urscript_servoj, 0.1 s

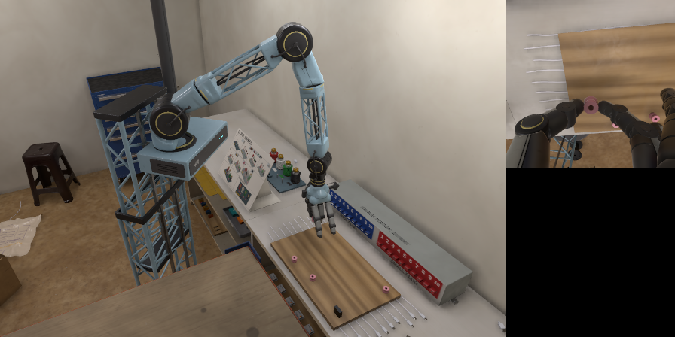R joints -24 56 -5 115 28 10 46, 578 185 157, -1 0 -100, 61 -79 -1, 20, tips 0 -22 176, 30 110 168, 0 21 178, -30 108 169. Torso joints 797. Base. Camera 759 -1016 1156, -30 79 -53, 94 34 -2
servoj([-0.4217, 0.9761, -0.0937, 2.0138, 0.4836, 0.1789, 0.8014])
rq_move(222)
set_thumb([0.000, -0.022, 0.176])
set_index([0.030, 0.110, 0.168])
set_middle([0.000, 0.021, 0.178])
set_ring([-0.030, 0.108, 0.169])
set_torso([0.797])
set_base([0.000, 0.000, 0.0000])

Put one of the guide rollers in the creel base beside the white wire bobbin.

servoj([-0.5521, 0.9774, -0.1017, 2.0148, 0.5285, 0.1815, 0.8776])
rq_move(247)
set_thumb([0.000, -0.018, 0.174])
set_index([0.030, 0.106, 0.171])
set_middle([0.000, 0.015, 0.176])
set_ring([-0.030, 0.107, 0.170])
set_base([0.000, 0.000, -0.0001])
